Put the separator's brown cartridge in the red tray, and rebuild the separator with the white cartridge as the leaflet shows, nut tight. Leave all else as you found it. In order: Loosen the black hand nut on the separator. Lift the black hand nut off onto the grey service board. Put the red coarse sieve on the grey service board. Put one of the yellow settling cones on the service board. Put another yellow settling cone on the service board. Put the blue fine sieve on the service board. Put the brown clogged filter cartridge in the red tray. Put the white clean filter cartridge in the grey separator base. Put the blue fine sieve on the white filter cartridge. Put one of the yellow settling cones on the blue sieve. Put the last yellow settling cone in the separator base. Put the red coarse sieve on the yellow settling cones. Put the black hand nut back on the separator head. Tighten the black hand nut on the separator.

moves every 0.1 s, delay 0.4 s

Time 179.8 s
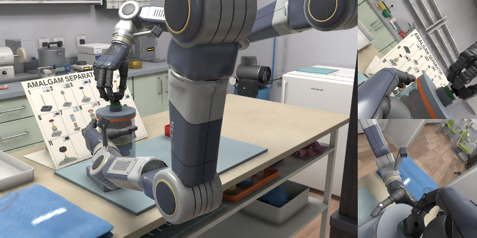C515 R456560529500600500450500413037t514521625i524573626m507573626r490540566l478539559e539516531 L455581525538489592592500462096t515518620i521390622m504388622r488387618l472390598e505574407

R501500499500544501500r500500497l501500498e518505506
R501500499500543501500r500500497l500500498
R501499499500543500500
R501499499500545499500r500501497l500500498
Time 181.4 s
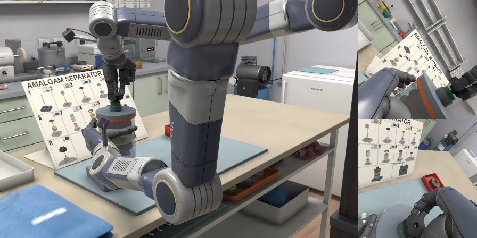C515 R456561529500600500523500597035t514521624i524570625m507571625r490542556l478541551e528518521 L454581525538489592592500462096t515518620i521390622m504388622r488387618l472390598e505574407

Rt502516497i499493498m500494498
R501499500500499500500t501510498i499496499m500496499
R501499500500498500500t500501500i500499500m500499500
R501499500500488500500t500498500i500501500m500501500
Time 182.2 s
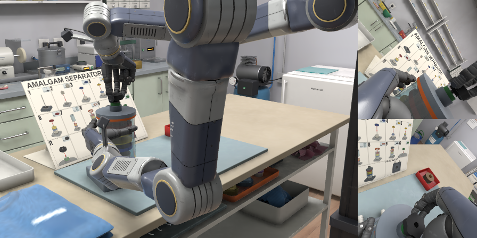C515 R456560529500600500525500597037t515520625i524572626m506571626r490543556l478541551e525517518 L455581525538489592592500462096t515518620i521390622m504388622r488387618l472390598e505574407

R502499499499445500500r500498506l500499503
R501500499500447501500r500499504l501499506
R500499499500450501500t499500500r500498506e531499515
R500499499499454501500r500499505l501499504
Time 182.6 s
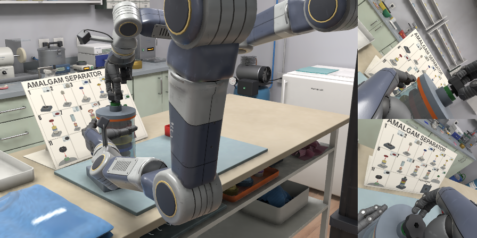C515 R456561529500600500455500589045t516516625i524576626m506576625r490543556l478541552e539520531 L455581525538489592592500462096t515518620i521390622m504388622r488387618l472390598e505574407

R500499500499456501500
R500499499499457500500e502502500
R500498499499458500500r500500501l500500501
R500498499499457501500
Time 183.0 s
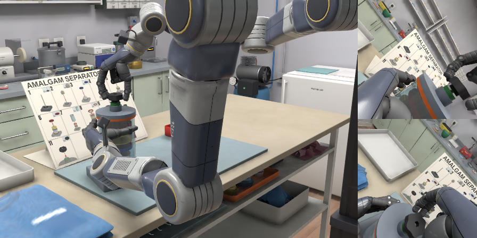C515 R456561529501600501405500532047t515515624i524578626m506578625r490540563l478539558e556521540 L455581525538489592592500462096t515518620i521390622m504388622r488387618l472390598e505574407

R500500499500456501500
R500500499500456500500
R501499499500458500500
R501499498500462500500
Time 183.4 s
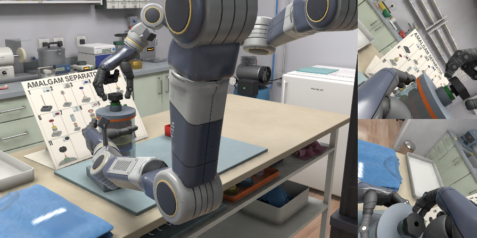C515 R456560529501600500403501477048t515515625i524578626m506578625r490540565l478539559e557521540 L455581525538489592592500462096t515518620i521390622m504388622r488387618l472390598e505574407

R501499498500475501500
hold
R502499500501499500500
R502499500
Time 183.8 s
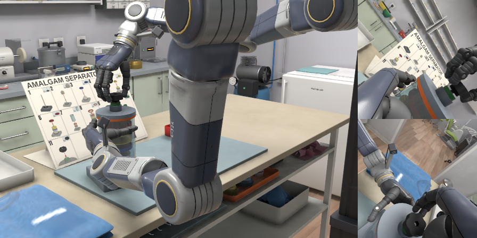C515 R456561529501600499442500418048t515515625i524578626m506578625r490540566l478539560e544518535 L455581525538489592592500462096t515518620i521390622m504388622r488387618l472390598e505574407

hold
hold
Rt500505500i500495500m500495500
R501500499500501500500e500497500
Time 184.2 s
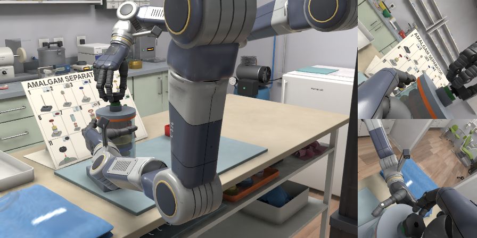C515 R456560529500600500455500411048t515515625i524578626m506578625r490540566l478539560e537515530 L455581525538489592592500462096t515518620i521390622m504388622r488387618l472390598e505574407

R502499499500502500500t500505500i500495500m500495500e501496502
R502499499500502500500t500505500i500494500m500495500e501498501
R502499499500502500500t500504500i500494500m500499500e500501500
R501499499500504500500t500501500i500499500m500499500
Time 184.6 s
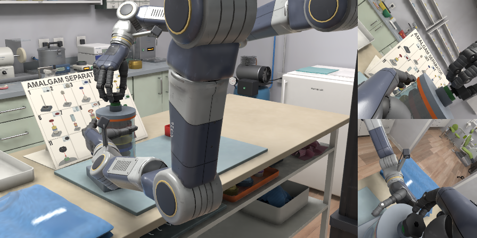C515 R456561529500600500455500411043t515517625i524576626m506575626r490540566l478539560e537515530 L455581525538489592592500462096t515518620i521390622m504388622r488387618l472390598e505574407

R501500500501518500500t501507499i499497499m500496499r500500499l501500499
R502500500501533500500t502513497i499495498m500493497r500500497l501500497
R503500499500540500500t502510498m500495498e538514518
R502499499499543501500t502510498i499494499r500500497
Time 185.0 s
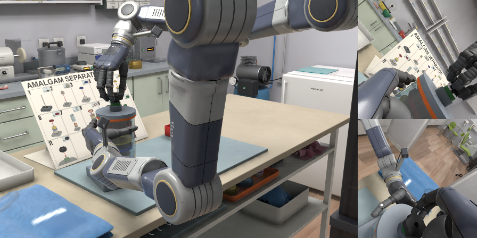C515 R456560529500600500452500412037t515521625i524572626m506572626r490540566l478539560e538514531 L455581525538489592592500462096t515518620i521390622m504388622r488387618l472390598e505574407

R502499498500544501500t503511498i499493499m500494499r500500497l501501497
R501499498500544500500t503512497i499492498m500493498
R501499498500543500500t503514497i499491498m500492498r500500497e508500503
R501499498500543500500r500501497l500500498
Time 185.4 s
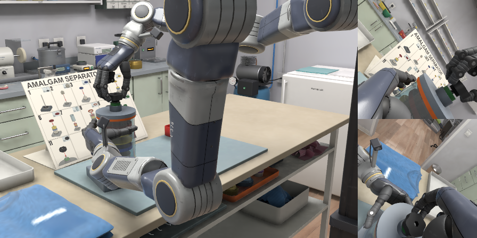C515 R456561529501600500416501445035t514522624i524573625m506572625r490540563l479539557e550520538 L455581525538489592592500462096t515518620i521390622m504388622r488387618l472390598e505574407

R501499498500545500500l500500498
R500499498501546500500r500501498l500500498
R500499498501550500500e469493488
R500499499501554499500r500501498l500501498
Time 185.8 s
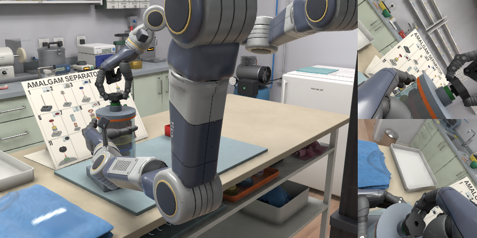C515 R456561529500600499400500507034t514523624i524573625m506571625r490540560l479540554e559521541 L455581525538489592592500462096t515518620i521390622m504388622r488387618l472390598e505574407

R500499499501555499500
R500499499501556499500e452494468
R500499499501557499500t504515497m500494498r499502499l500501500
R500499500501555499500
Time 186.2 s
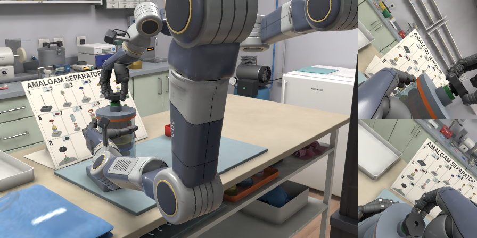C515 R457561529499600499430500571034t514523624i524572625m506571625r490541558l479540552e552520539 L455581525538489592592500462096t515518620i521390622m504388622r488387618l472390598e505574407

R500499499501537499500
R501499499501515500500
hold
hold
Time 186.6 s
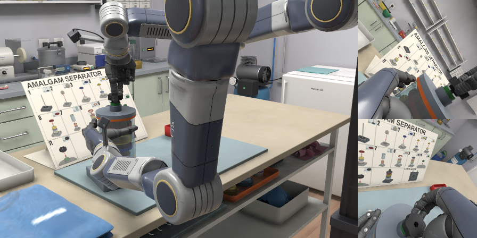C515 R456561529499600499506501600034t514522624i524571625m506570625r490543556l478541551e533518526 L455581525538489592592500462096t515518620i521390622m504388622r488387618l472390598e505574407

R501499500500498499500t504513497i499494499m500495498
R500499500500493499500t502506499i499497499m500498499e503496505
R500499500500475499500t499500500i500501500m500501500
R500499500500455500500t499498500i500502500m500502500
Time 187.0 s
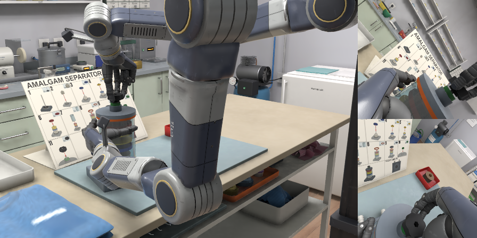C515 R456561529499600500528500596034t514522624i524571625m506571625r490543556l478542551e526517518 L455581525538489592592500462096t515518620i521390622m504388622r488387618l472390598e505574407

R501499500500445500500t500497500i501503500m500503500e542504537
R502500500500444500500t500496500i500504500m500504500
R502499499500444500500t500496500m500505500r500498504l501498502
R502499499500445500500t501497500r500499503l500499503e542504522
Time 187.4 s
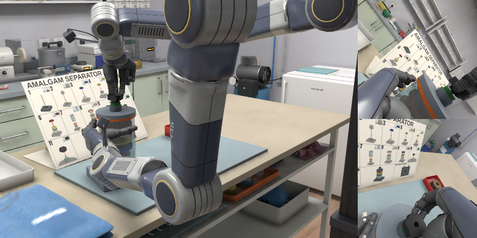C515 R456561529500600500512500599036t514521624i524573625m506571625r490543556l478542551e529517522 L455581525538489592592500462096t515518620i521390622m504388622r488387618l472390598e505574407

R501499499500449500500t501499500i500501500r500498507l501498505e534498517
R501499499500453500500r500500504l500500504e524497511
R501499500500455501500r500500504
R500498500499457501500r500500502l500500502
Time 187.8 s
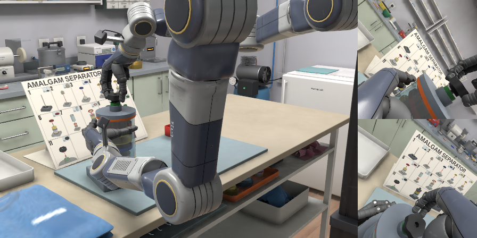C515 R456561529500600500427500569046t514516624i524577625m506577625r490542558l478541552e547519536 L455581525538489592592500462096t515518620i521390622m504388622r488387618l472390598e505574407

R500499500499457500500r500500502
R500500499500456500500r500500502
R500500499500456500500r500500502l501500501e476496491
R500499499500457500500r500499501
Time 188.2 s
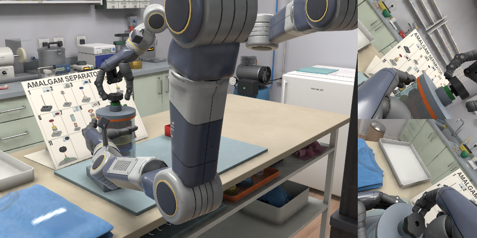C515 R457561529500600500400500505047t515516624i524577625m506578625r490542563l478540557e559519542 L455581525538489592592500462096t515518620i521390622m504388622r488387618l472390598e505574407

R500498499500458500500r500499501
R501499498500459500500l500499501
R501499498500470501500
R501499498500487501500
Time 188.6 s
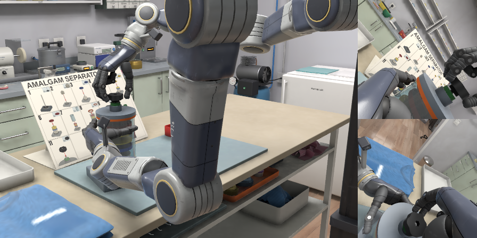C515 R456561529501600500417501444047t515516624i524577625m506578625r490541565l478540558e553520539 L455581525538489592592500462096t515518620i521390622m504388622r488387618l472390598e505574407

hold
hold
hold
hold
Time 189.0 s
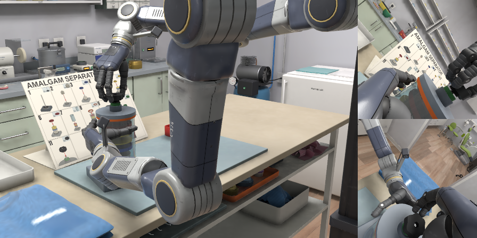C515 R456561529500600500453500412047t515516624i524577625m506578625r490540566l478539559e538515531 L454581525538489592592500462096t515518620i521390622m504388622r488387618l472390598e505574407

Rt500505500i500496500m500495500
R501500499500501500500
R501499499500502500500t500505500i500496500
R502499499500502500500t500504500i500496500m500495500
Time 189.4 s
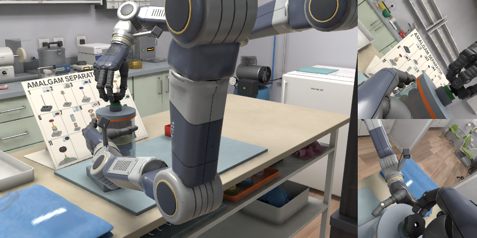C515 R456561529500600500455500411047t515516624i524577625m506578625r490540566l478539559e537514531 L455581525538489592592500462096t515518620i521390622m504388622r488387618l472390598e505574407

R502499499500502500500t500504500i500496500
R501499499500504500500t501500500i499500500m501500500
R501500500501518500500t501506499i499498500m500498499r500500499l501500499e519507512
R502500500501533500500t502513497i499496499m500495498r500500497l501501497
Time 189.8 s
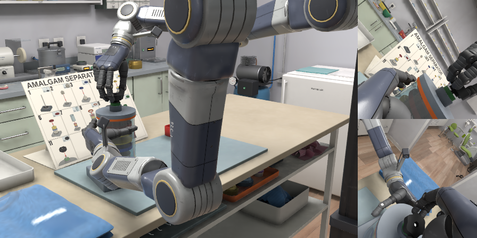C515 R456561529500600500453500412038t515520624i524574625m506573625r490540566l478539559e538514531 L455581525538489592592500462096t515518620i521390622m504388622r488387618l472390598e505574407

R503500499500540500500t502516497i499493499m499493498
R502499498499543501500r500500497e534508515
R502499498500544501500t502514497i499491498m500492498r500500497l501500498
R501499498500544500500l501500498e519500507
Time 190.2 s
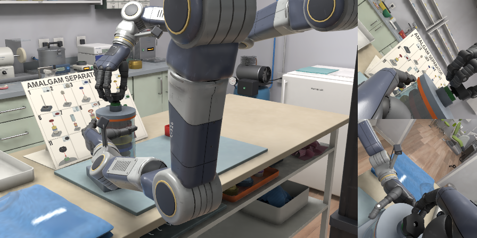C515 R456561529500600500443501418037t515521625i524573625m507572625r490540566l478539559e542516534 L454581525538489592592500462096t515518620i521390622m504388622r488387618l472390598e505574407

R501499498500544500500m500491498r500500497l500500498
R501499498500543500500t503514497r500501497l500500498
R501499498500544500500
R500499498501545500500r500501497l500501498
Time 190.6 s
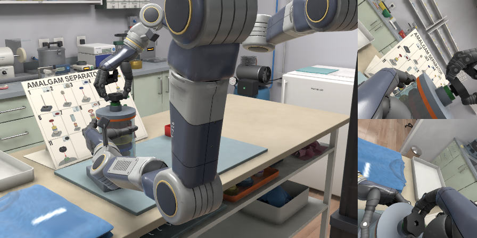C515 R456561529500600500403500475034t514523624i523573625m506572625r490540562l479540556e557520541 L455581525538489592592500462096t515518620i521390622m504388622r488387618l472390598e505574407

R500499498501548500500
R500499499501552500500e461494482
R500499499501555499500m500493498r500501499l500501499
R500499499501556499500e452494469
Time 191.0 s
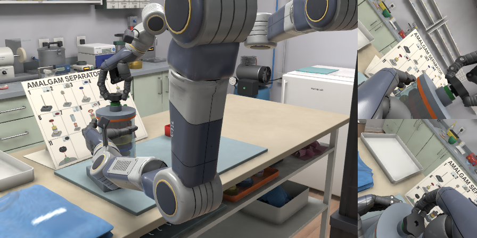C515 R456561529500600499408500539034t514523624i524573625m506571625r490541559l479540553e558518541 L455581525538489592592500462096t515518620i521390622m504388622r488387618l472390598e505574407

R500499499501557500500
R500499500501556500500t503516497r500501499
R501499499501540499500
R501499499501517499500
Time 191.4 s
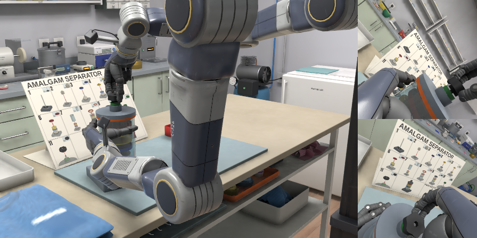C515 R457561529500600499462501593034t514522624i524572625m506571625r490542557l478541552e543517534 L455581525538489592592500462096t515518620i521390622m504388622r488387618l472390598e505574407

hold
hold
R501499500500498500500t503511498i500495499m500495498
R500499500500493500500t500503500i500499500m500499500e503497505
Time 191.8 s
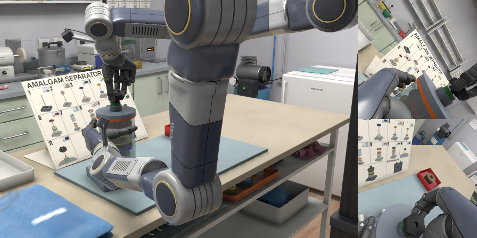C515 R456561529500600500528500596034t513522624i523572625m506571625r490543556l478542551e526515520 L454581525538489592592500462096t515518620i521390622m504388622r488387618l472390598e505574407

R500499501500475500500t499499500i500501500m500501500
R500499500500455500500t499498500i500502500m500503500e533503533
R502500500500446500500t500497500i500504500m500504500
R503500500500444500500t500495500i500505500m500505500r500500501l500500501e545503534
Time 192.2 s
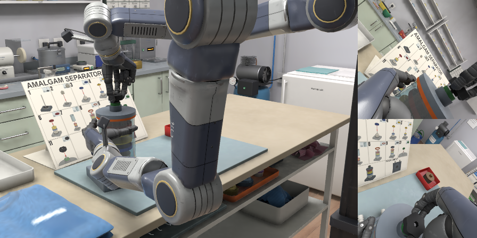C515 R456561529500600500526500597034t514522624i524572625m506571625r490543556l478542551e525515519 L455581525538489592592500462096t515518620i521390622m504388622r488387618l472390598e505574407

R502499499500444500500t501496499i500503500r500500503
R501499498499445500500t501498500r500499503l501498505e540504521
R501499499499449500500t501500500r500498507l500499503e534500516
R501499499500453501500i500501500r500499504e525498511
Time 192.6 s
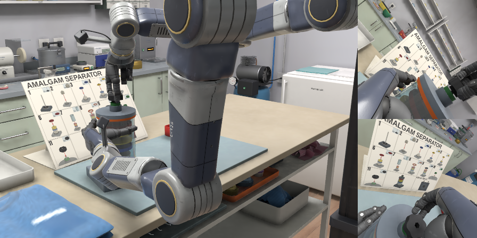C515 R456561529500600500461500592042t513518625i524575625m506575625r490543556l478542551e538516531 L454581525538489592592500462096t515518620i521390622m504388622r488387618l472390598e505574407

R500499500500456501500r499500504l501498503
R500499500499458501500t501500500r500500502l501498503
R500499499499459500500r500500502l501499504
R501499499499458500500r500500502l500500502
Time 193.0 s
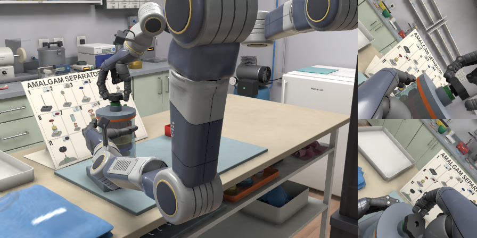C515 R456561529501600500407501537047t514515624i524577625m506578625r490541562l478540555e555517541 L455581525538489592592500462096t515518620i521390622m504388622r488387618l472390598e505574407

R501499499500456500500r500499501
R500500499500456501500r500499501e469493488
R500499499500458501500
R500498499500459500500
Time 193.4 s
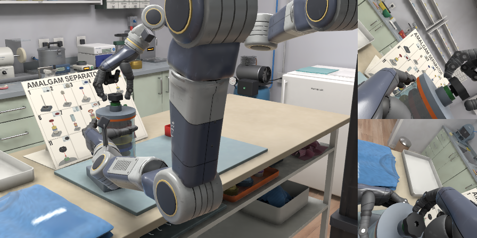C515 R456561529501600500402501483047t515516624i524578625m506578625r490541564l479538558e558519542 L455581525538489592592500462096t515518620i521390622m504388622r488387618l472390598e505574407

R501499498500469500500
R501499497500485501500
hold
hold
